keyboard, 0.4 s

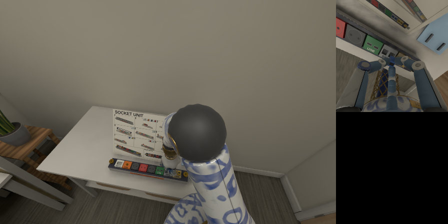R 15 709 313, 0 100 0, 99 0 -17, 14, tips 0 -14 146, 14 7 146, -13 8 147. Base. Camera 811, 0 69 73, 100 0 0

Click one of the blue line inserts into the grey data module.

> f2 e1 x14
